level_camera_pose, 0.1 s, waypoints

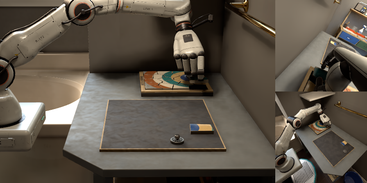R 236 477 1567, 18 98 0, 0 0 -100, 20, tips 24 37 155, 24 94 157, 9 64 89, -14 61 79, -31 60 72. Base. Camera 535, 0 32 95, 100 0 0
R559619642518598500500500400020t500500500i500500500m500500500r500500500l500500500 B500500500

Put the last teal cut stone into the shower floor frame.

R559622644517599499493501400005t501515495i502486494l501499500
